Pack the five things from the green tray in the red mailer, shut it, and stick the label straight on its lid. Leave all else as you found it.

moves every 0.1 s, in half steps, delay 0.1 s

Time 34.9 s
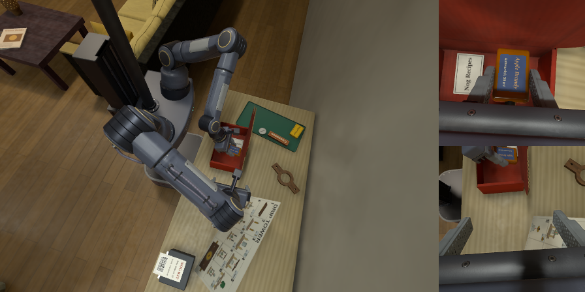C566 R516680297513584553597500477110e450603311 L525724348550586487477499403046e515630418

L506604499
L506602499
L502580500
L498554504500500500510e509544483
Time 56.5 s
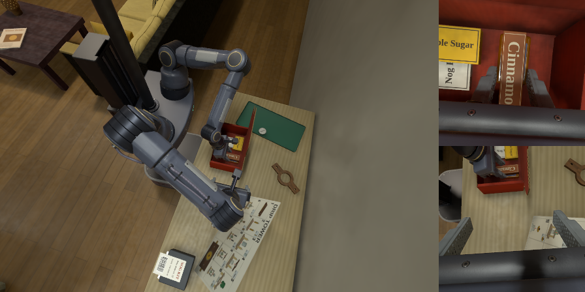C566 R516680297513584553597500477110e450603311 L521745349541591490477500403040e524651416

L487410507500502498511e492450523
L486394519500504498500e495438542
L491416533498508498500
L498442544494518496500
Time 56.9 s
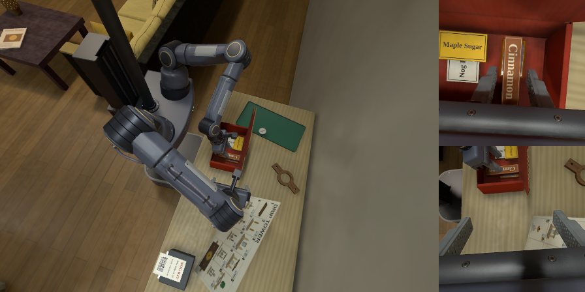C566 R516680297513584553597500477110e450603311 L519728352542590489475500403040e523639424

L504468552491530493500
L507486559491534493500
L508494567491536493500
L508498569489536493500e505490609
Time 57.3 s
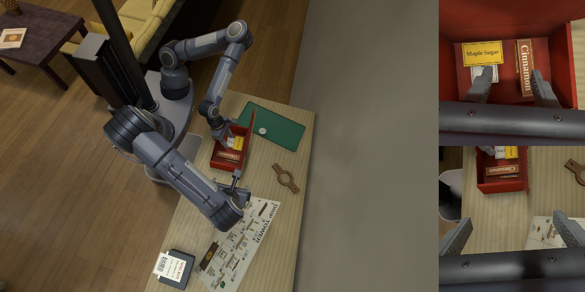C566 R516680297513584553597500477110e450603311 L520722363542587474455496411051e524633443

L510500569489536491500e501496612
L510500567489536491500
L509500565491536491500
L511500561491536493500
